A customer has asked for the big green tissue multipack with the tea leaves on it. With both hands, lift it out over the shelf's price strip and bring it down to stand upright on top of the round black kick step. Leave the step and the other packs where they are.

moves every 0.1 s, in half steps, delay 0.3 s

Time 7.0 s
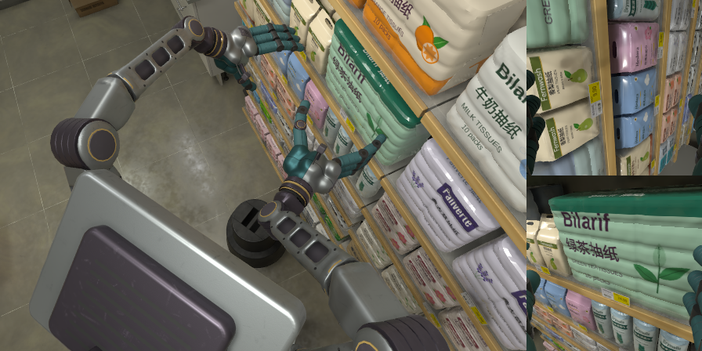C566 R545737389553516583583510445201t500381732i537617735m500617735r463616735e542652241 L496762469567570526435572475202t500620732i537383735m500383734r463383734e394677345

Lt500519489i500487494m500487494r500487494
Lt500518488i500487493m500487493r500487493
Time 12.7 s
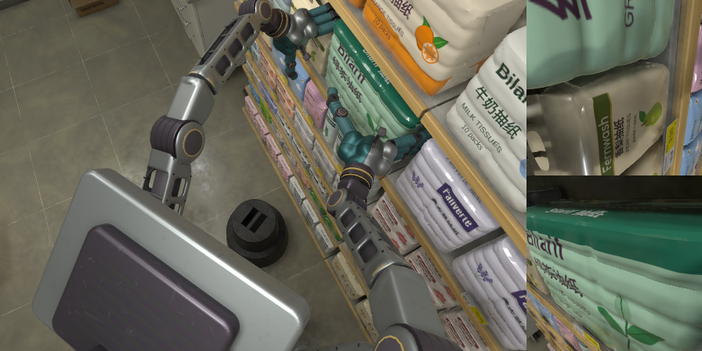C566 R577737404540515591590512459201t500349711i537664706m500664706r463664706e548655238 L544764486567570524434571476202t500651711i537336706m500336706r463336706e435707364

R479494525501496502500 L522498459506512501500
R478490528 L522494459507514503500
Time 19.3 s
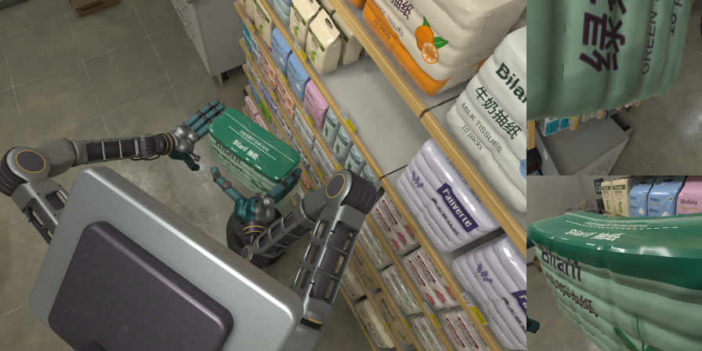C566 R477839399496514599599516502201t500349711i537669702m500670701r463670701e547744337 L426865447555570546455571445202t500651711i537339709m500336706r463336706e325729345

R479590495501476492500 L505596449518502512500
R480588497501478492500 L508594450517502513500e452694433
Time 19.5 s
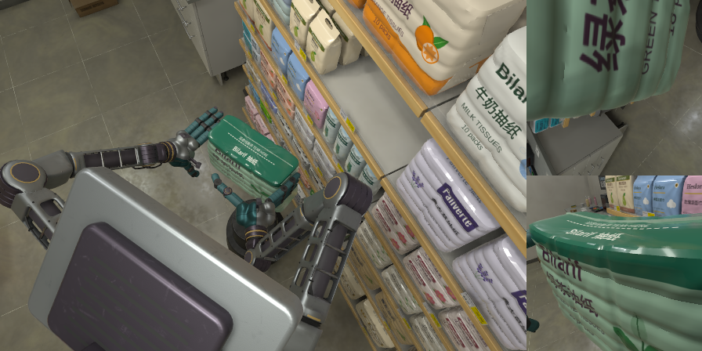C566 R476849398493514599599516505201t500349711i537669702m500670701r463670701e546753339 L424875445553571547457570444202t500651711i537339709m500336706r463336706e316744341

R481588494499478491500 L508596450518502514500
R481588494500478490500e476546507 L508596450518502514500
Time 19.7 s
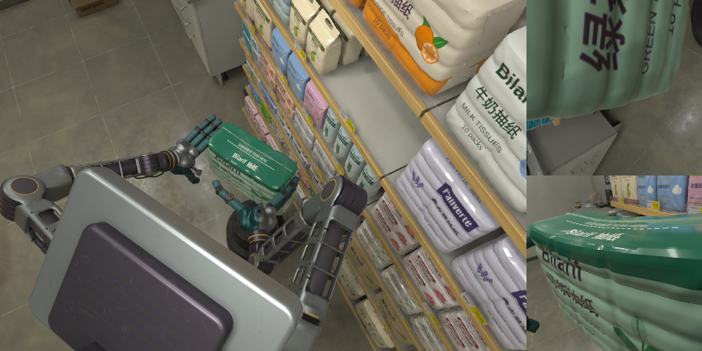C566 R476860397489513598598516509201t500349711i537668702m500670701r463670701e546763340 L422886442552570549459571443202t500651711i537339709m500336706r463336706e310760337

R483588493500478490500e473546507 L510596449518502514500
R481588494501478492500e474550504 L512596447516502516500
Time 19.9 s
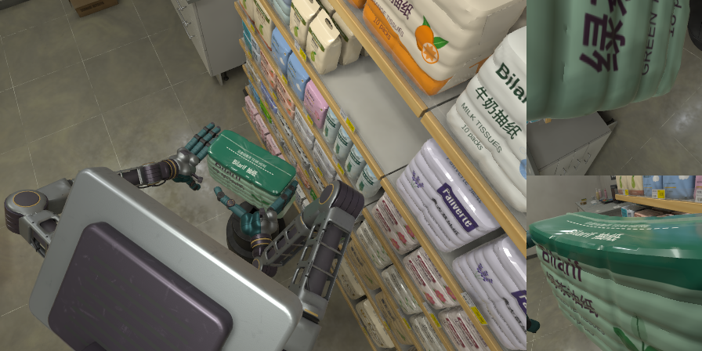C566 R475871395486513598598517512201t500349711i537668702m500670701r463670701e546772339 L420897438550570551461570441202t500651711i537339709m500336706r463336706e307776331

R484588494501478492500e474550501 L513596449514502517500
R483588493501478492500e473550500 L515594450514502517500
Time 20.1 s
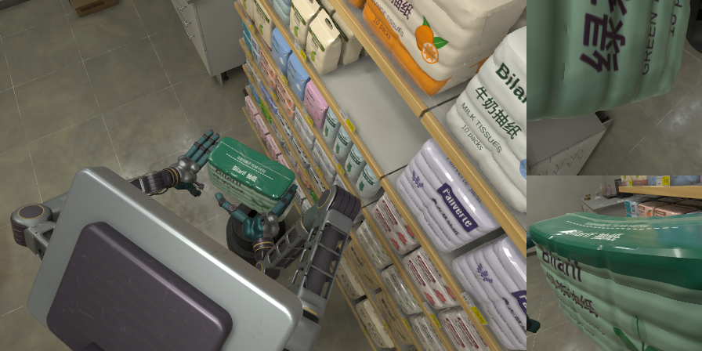C566 R475882394482513597597516516201t500349711i537668702m500670701r463670701e544780339 L418908435548570553463571440202t500651711i537339709m500336706r463336706e305790324

R483590493500478490500e472550498 L515596450514502517500
R483590493500478490500e470550497 L516596447514502517500
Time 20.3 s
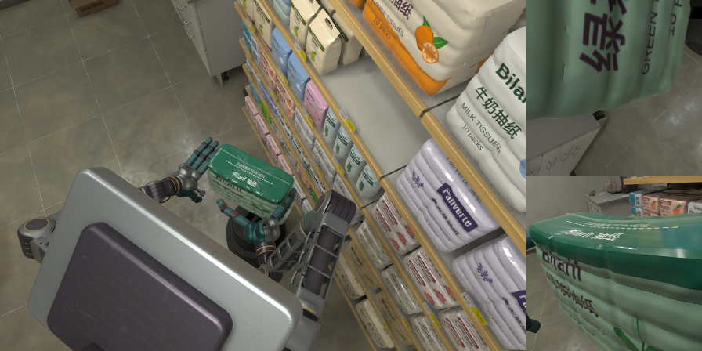C566 R475893392478513597597517519201t500349711i537668702m500670701r463670701e543789338 L416919431546570554465571439202t500651711i537339709m500336706r463336706e306802318

R484584494500478490500e471550494 L517590448514502517500
R485576493500480490500e471544494 L519582452516504518500
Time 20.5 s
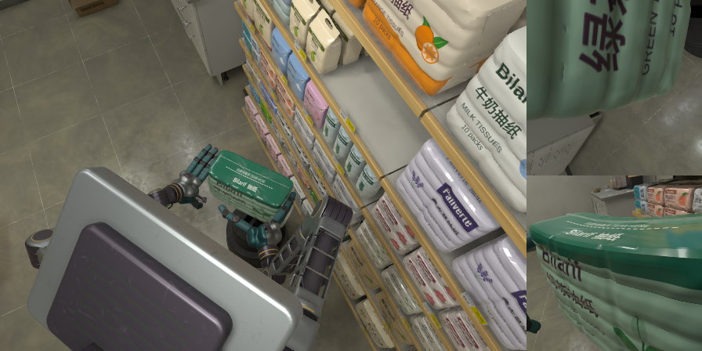C566 R475904391475513596596517523201t500349711i537668702m500670701r463670701e541798336 L415930428545570556468571437202t500651711i537339709m500336706r463336706e307813311

R484560494500482490500 L522568459514504519500
R482542498502484489500 L524550465
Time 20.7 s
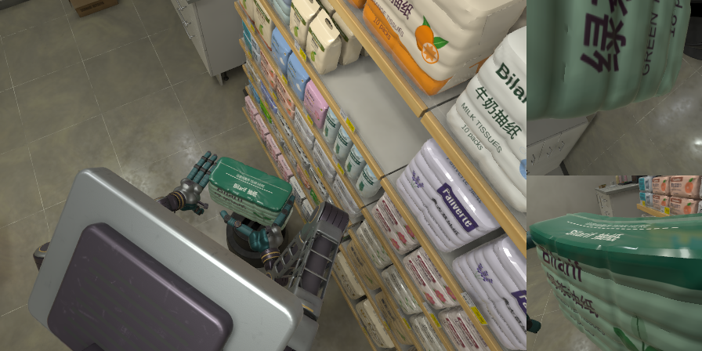C566 R475915389471513595595517526201t500349711i537668702m500670701r463670701e540806334 L414941424543570558470571436202t500651711i537339709m500336706r463336706e310824304

R482520503502486489500 L526528474511508519500
R482500506 L528508480
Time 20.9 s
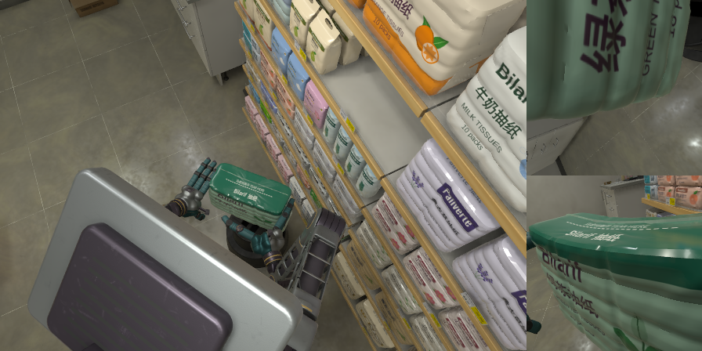C566 R475924387468513594594517529201t500349711i537668702m500670701r463670701e538813331 L413950421541569559472572436202t500651711i537339709m500336706r463336706e313832298

R481488508
L528490487
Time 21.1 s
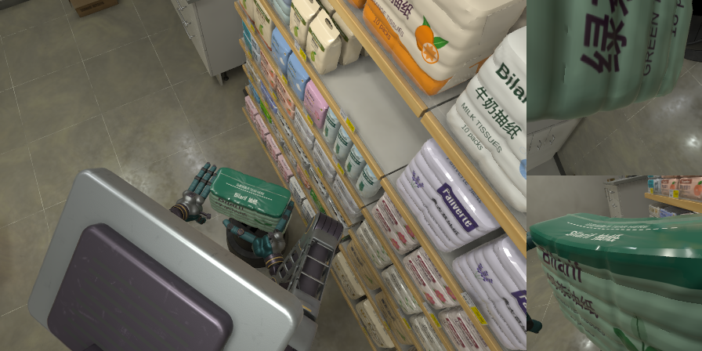C566 R475930386467512594594517531201t500349711i537668702m500670701r463670701e538816330 L412955419540569560473572436202t500651711i537339709m500336706r463336706e315836295

hold
hold
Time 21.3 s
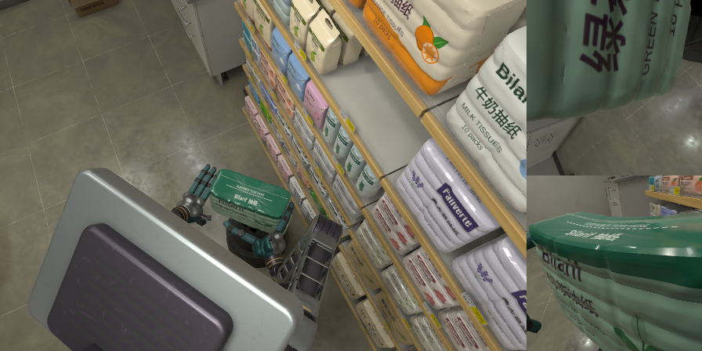C566 R475931386467513593594517531201t500349711i537668702m500670701r463670701e538816330 L412956418539569560474572435202t500651711i537339709m500336706r463336706e315836295

R483486510 L528494487
R483494510e483490517 L528500487e515534490
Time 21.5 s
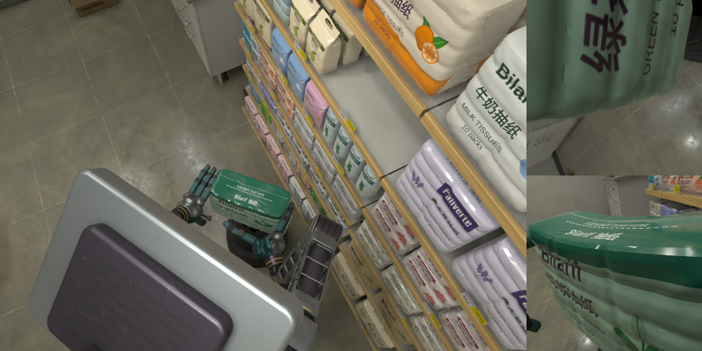C566 R475931386467514593594517531201t500349711i537668702m500670701r463670701e538815330 L412956418539569560473571435202t500651711i537339709m500336706r463336706e315836295

R481506508e483504517 L529512489e515546490
R481518508e484518516 L529526489e514558492
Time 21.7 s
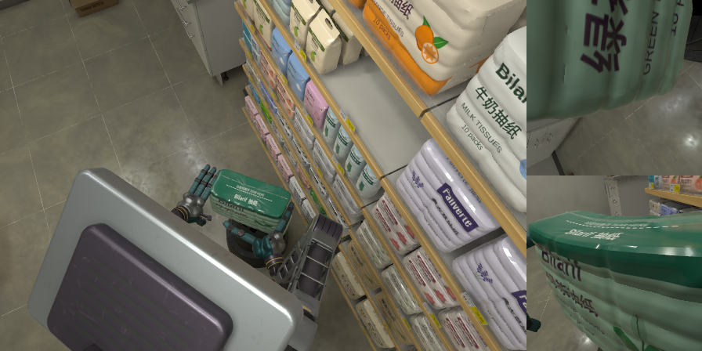C566 R475931386467514593594517531201t500349711i537668702m500670701r463670701e538815330 L412956418539569560473571435202t500651711i537339709m500336706r463336706e315836295

R481526508e485528513 L529534489e515564494
R481536508e484536512 L528542487e517568493
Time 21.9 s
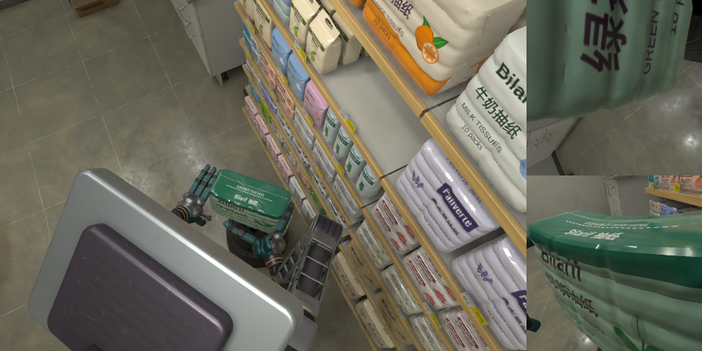C566 R475932386467515593594517531201t500349711i537668702m500670701r463670701e538817330 L412958418539570560473571435202t500651711i537339709m500336706r463336706e315839295

R480540510e484540509 L528548487e520570493
R483536510e485534510 L528542487e519568492
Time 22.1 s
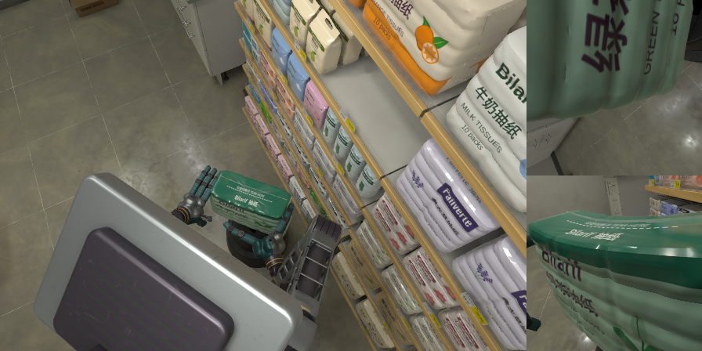C566 R475936386467515593594517531201t500349711i537668702m500670701r463670701e538822330 L412962418539570560473571435202t500651711i537339709m500336706r463336706e315843295

R483528510e485528513 L529534489e516564491
R481526508e484524516 L529530489e514562492
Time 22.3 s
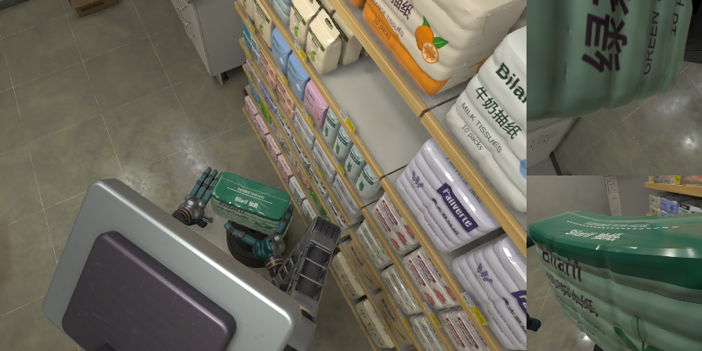C566 R475942386467515593594517531201t500349711i537668702m500670701r463670701e537828330 L412968418539570560473571435202t500651711i537339709m500336706r463336706e316849295

R479528508e484526516 L528534487e514562495
R480528507e486528515 L528536487e515564494
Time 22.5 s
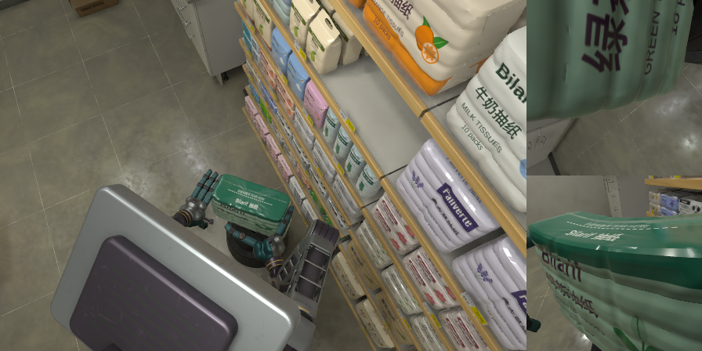C566 R475948386467514593594517531201t500349711i537668702m500670701r463670701e537833330 L412973418539569560473571435202t500651711i537339709m500336706r463336706e316854294

R481528508e485526513 L529534489e515564494
R481524508e484524516 L529530489e513560493
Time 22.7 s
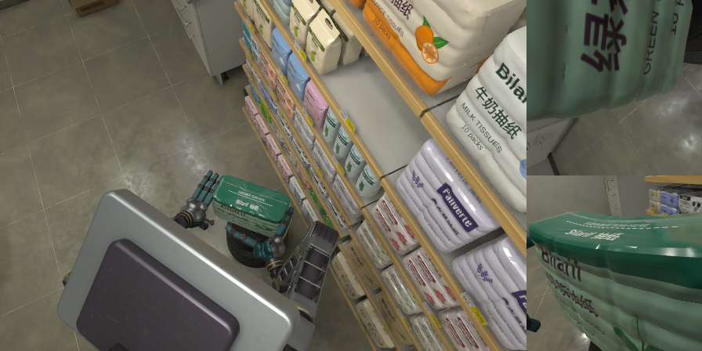C566 R475952386467514593594516531201t500349711i537668702m500670701r463670701e537837330 L412978418539569560473571435202t500651711i537339709m500336706r463336706e316858295

R480526510e484526516 L529532489e514562495
R480528510e485528513 L527536490e515564494
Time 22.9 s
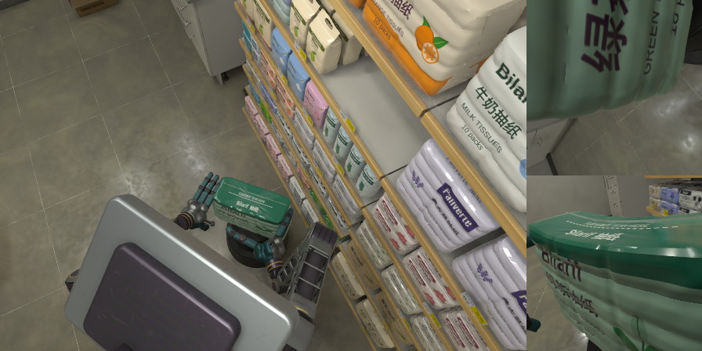C566 R475957386467514593594517531201t500349711i537668702m500670701r463670701e537842330 L412983418539569560473571435202t500651711i537339709m500336706r463336706e316863295

R480528510e485526513 L529534489e514562492
R481524508e486524515 L528530487e514560492
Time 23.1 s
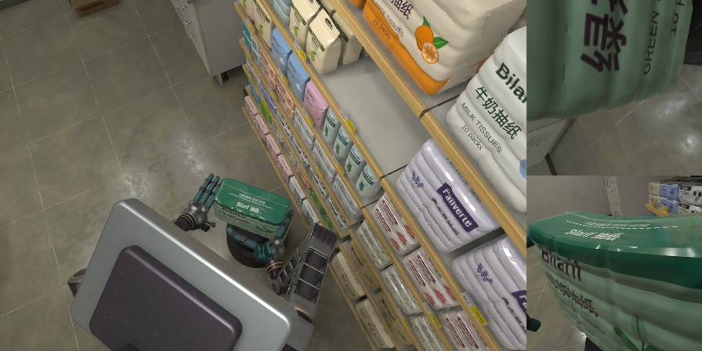C566 R475961386467514593594517531201t500349711i537668702m500670701r463670701e537846330 L412987418539569560473571435202t500651711i537339709m500336706r463336706e316867295

R481524508e486524515 L528530487e513560493
R481526508e486526515 L526532489e514562492
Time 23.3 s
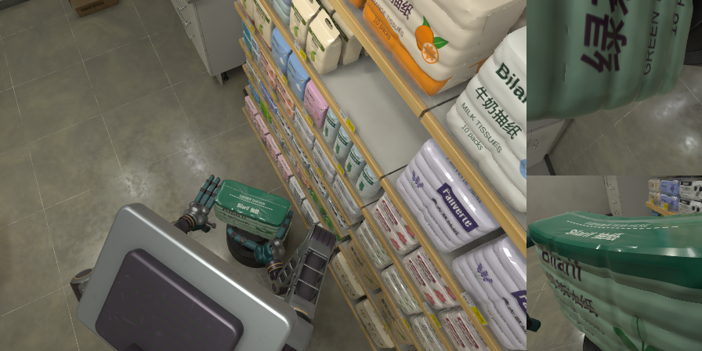C566 R475966386467515593594517531201t500349711i537668702m500670701r463670701e537851330 L412992418539570560473571435202t500651711i537339709m500336706r463336706e316872295

R480522510e484522516 L529528489e513560493
R480514510e487514519 L529520489e508554494
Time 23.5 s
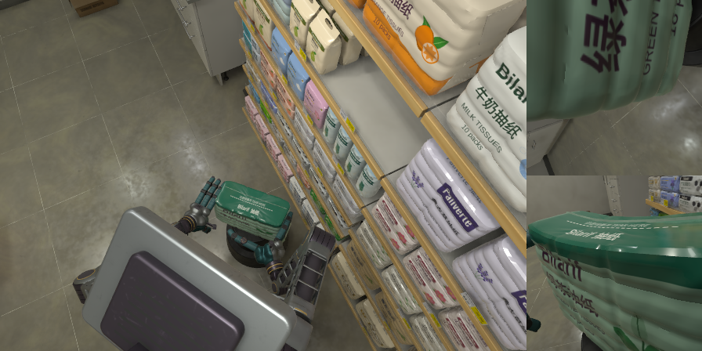C566 R475970386467514593594517531201t500349711i537668702m500670701r463670701e537855330 L412996418539570560473571435202t500651711i537339709m500336706r463336706e316876295

R480504510 L527510490e511542495
Le515528497
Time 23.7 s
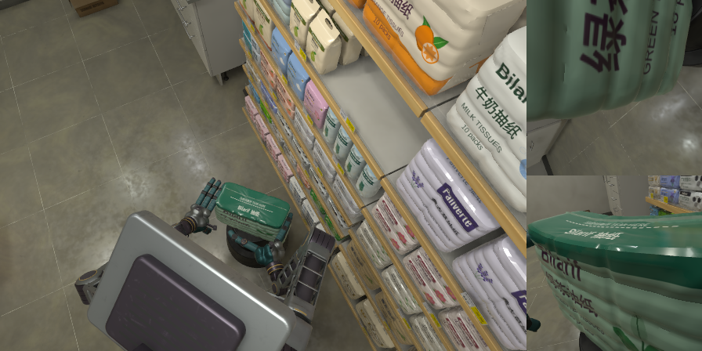C566 R475975386467514593594516530201t500349711i537668702m500670701r463670701e537859330 L412999418539569560474572435202t500651711i537337708m500336706r463336706e316881294

R479490512503486498500
L527500490
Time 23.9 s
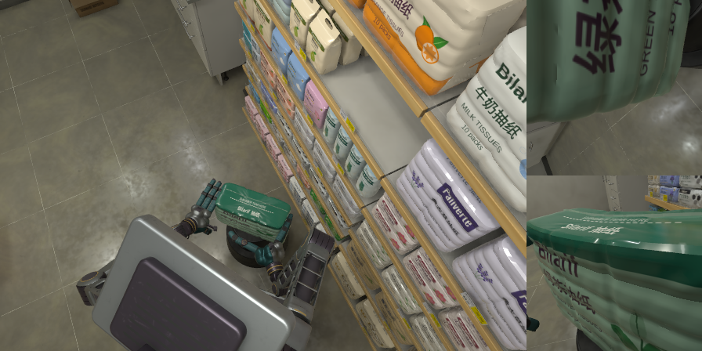C566 R476977386468515594594514530201t500349711i537669702m500670701r463669701e538861331 L412999418540569561474572436202t500651711i537335705m500336706r463336706e315884294

hold
Rr500495505
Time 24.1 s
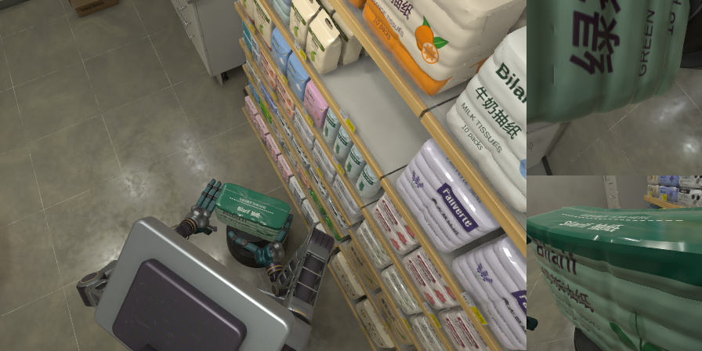C566 R476977386468515594594514530201t500349711i537669702m500670701r463669701e537861331 L412999418540568561474572436202t500651711i537335705m500336706r463336706e315883294

hold
R480490510 L526498489
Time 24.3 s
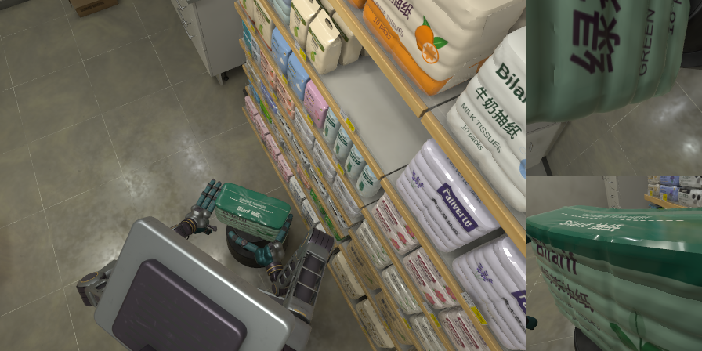C566 R476977386468515593594513530201t500349711i537669702m500670701r463669701e537861331 L412999418540568561474572436202t500651711i537335705m500336706r463336706e315883294

R484490509 L521498492
R490492507r500493507 L515500494
R496494505 L506502498
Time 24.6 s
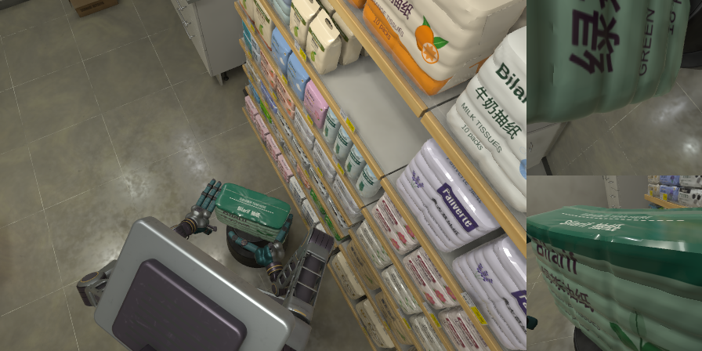C566 R475977386468515593594513530201t500349711i537669701m500670701r463671699e537861331 L412999418541568561474572436202t500651711i537335705m500336706r463336706e315883294

R504496502r500493507 L497504500
R512498499r500494506 L487504502
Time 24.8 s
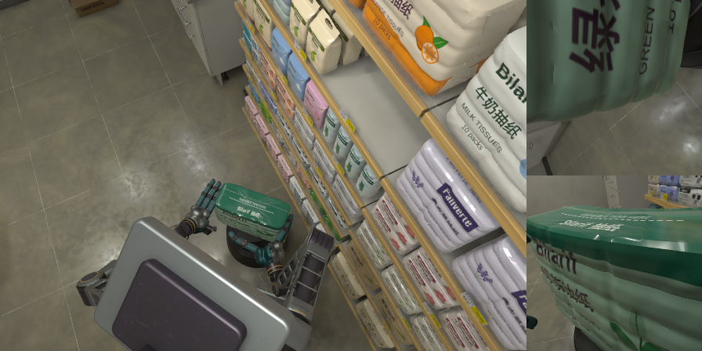C566 R476977386467515593594513531201t500349711i537669701m500670701r463672699e538861331 L411999418540568561474572436202t500651711i537335705m500336706r463336706e315883295

R518500497 L477504506
R524498495r500495504 L470504509
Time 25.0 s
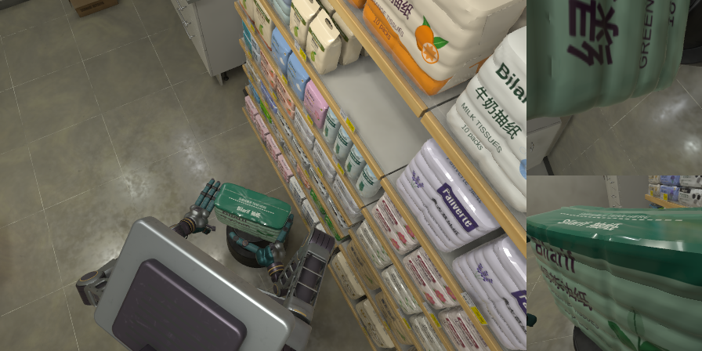C566 R477977385467515593594514532201t500349711i537668702m500669701r463671700e539861330 L409999419540568561473572437202t500651711i537335705m500336706r463336706e314882295

R529498492r500496503 L464502511
R533496488r500497502e510494500 L457498511
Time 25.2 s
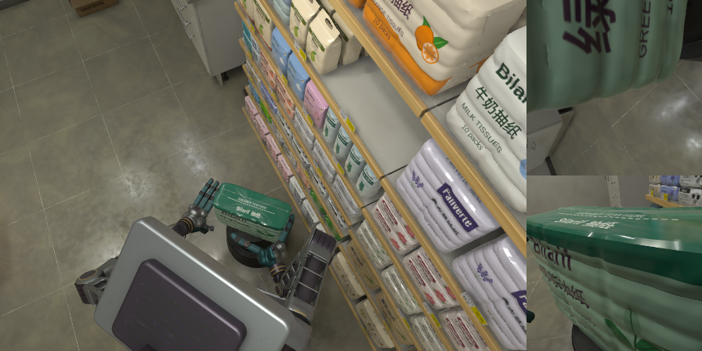C566 R479978384465514593593514533201t500349711i537666704m500667703r463669702e540861330 L406999420540569561470573438202t500651711i537335705m500336706r463336706e313880296

R538494480r500499501e513494498 L450492509
R539484475e519490496 L445482505
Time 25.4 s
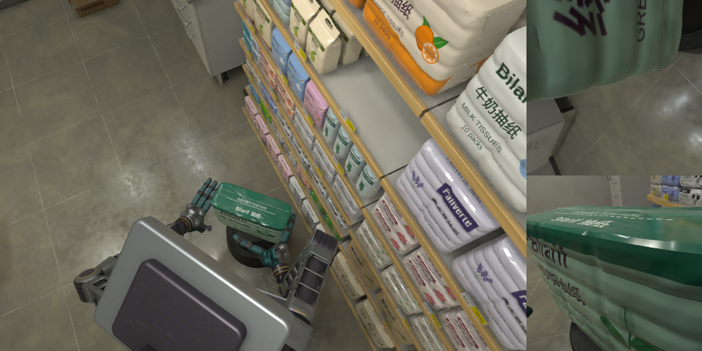C566 R482978384464514592593513535201t500349711i537665706m500665706r463665705e541861329 L403999422539569561467572440202t500651711i537336706m500336706r463336706e313879298

R538470468e525482497 L444470501
R537458459e546476489 L441458493
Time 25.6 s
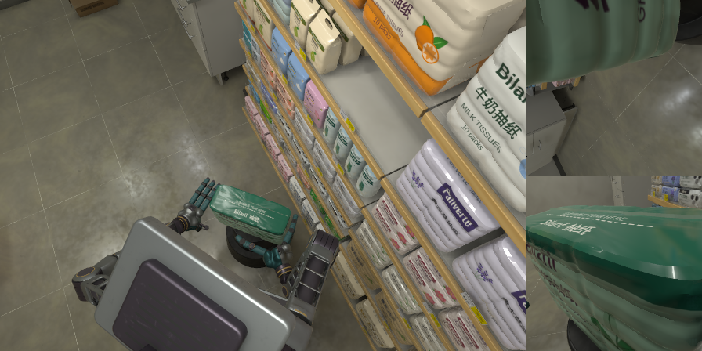C566 R486978382462514592592513536201t500349711i537664706m500664706r463664706e543860329 L397999423538569562465572440202t500651711i537336706m500336706r463336706e311876298

R535452456e565474478 L443452486
R531450458 L448448486
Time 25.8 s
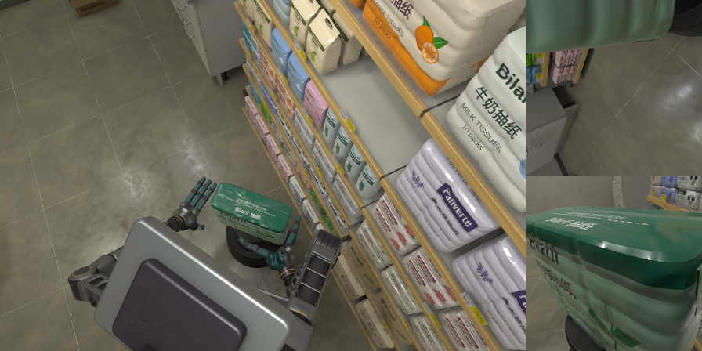C566 R490975379462514592592513536201t500349711i537664706m500664706r463664706e546858329 L391999423537569562464572441202t500651711i537336706m500336706r463336706e308872298

R526456464 L461454486
R516468474 L469468491
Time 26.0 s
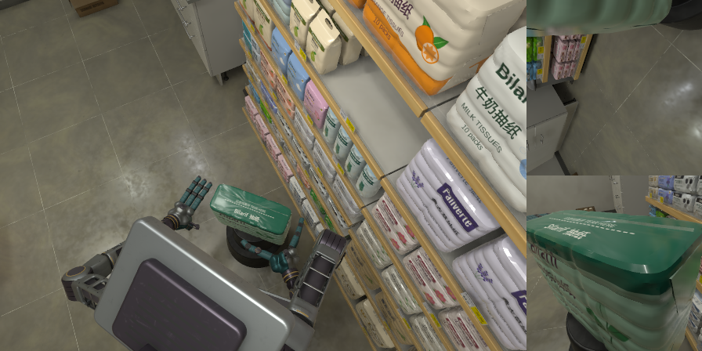C566 R494971374463515592593512535201t500349711i537664706m500664706r463664706e552854327 L385997422537569562464572441202t500651711i537336706m500336706r463336706e304866296

R508478484 L483480493
L493490497
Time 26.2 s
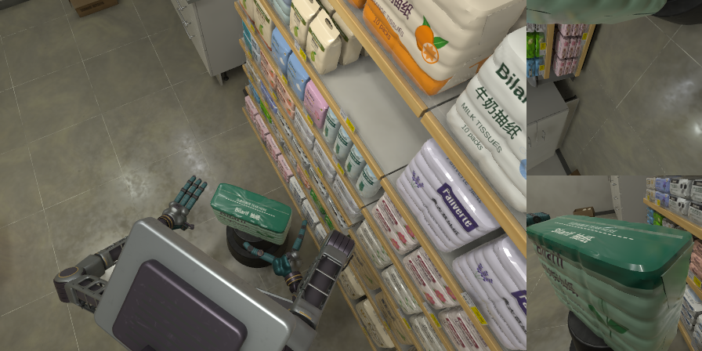C566 R496966370463516592593512535201t500349711i537664706m500664706r463664706e556851326 L380992420537569562464572441202t500651711i537336706m500336706r463336706e301860295

R503494498
hold
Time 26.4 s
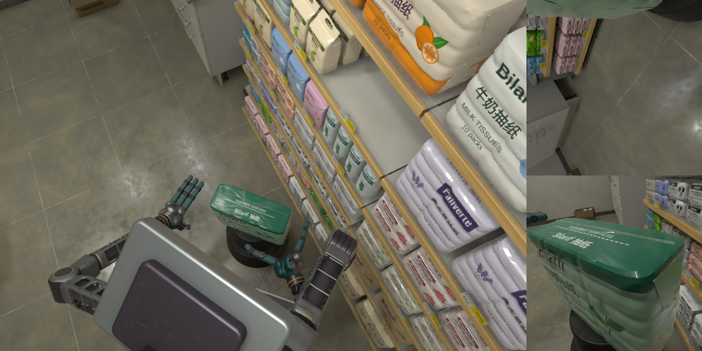C566 R497964368463515592593512536201t500349711i537664706m500664706r463664706e557850326 L378990420537569562464572440202t500651711i537336706m500336706r463336706e299858295

hold
hold
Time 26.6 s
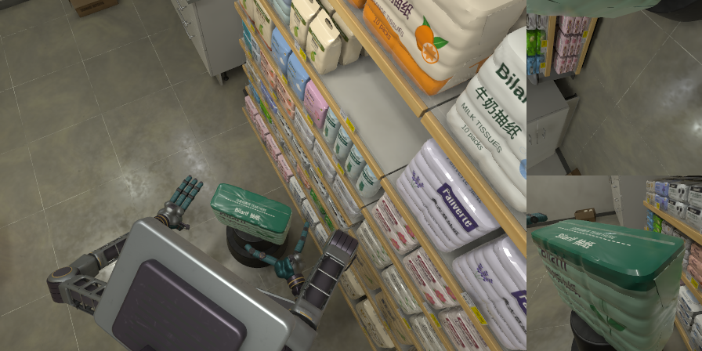C566 R497964368463515592593512536201t500349711i537664706m500664706r463664706e557850326 L378990420537569562464572440202t500651711i537336706m500336706r463336706e299857295

hold
hold
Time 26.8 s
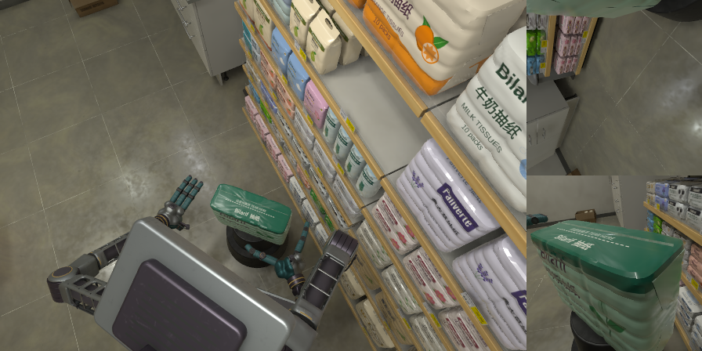C566 R498964368462514592592512536201t500349711i537664706m500664706r463664706e558850326 L378990420537569562464572440202t500651711i537336706m500336706r463336706e299857295

L501496502
hold
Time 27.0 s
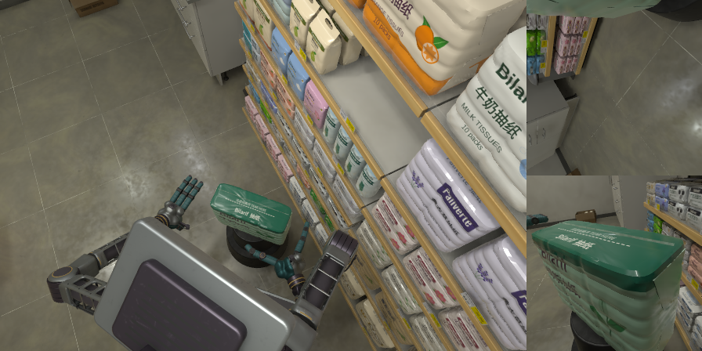C566 R497964368462514592592512536201t500349711i537664706m500664706r463664706e558850326 L378990420537569562464572441202t500651711i537336706m500336706r463336706e299857295

hold
L500494497
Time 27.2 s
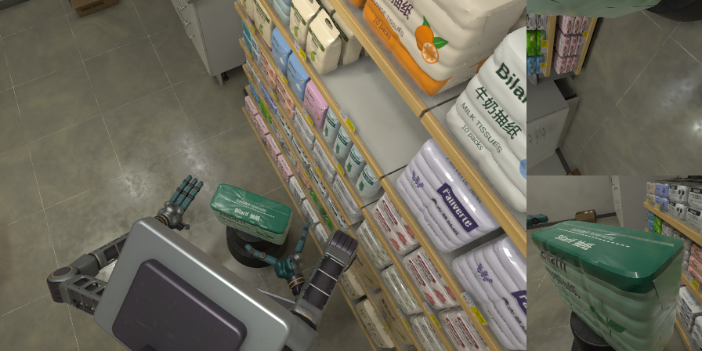C566 R497964368462514592592512536201t500349711i537664706m500664706r463664706e558850326 L378990420537569562464572441202t500651711i537336706m500336706r463336706e299857295

hold
hold
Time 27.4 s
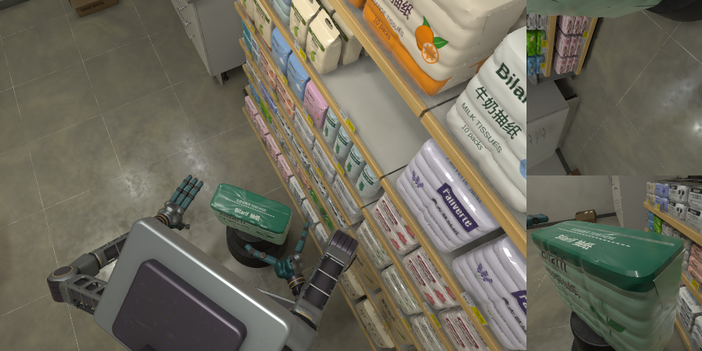C566 R497964368462514592592512536201t500349711i537664706m500664706r463664706e558850326 L378990420537569562464572440202t500651711i537336706m500336706r463336706e299857296

hold
hold
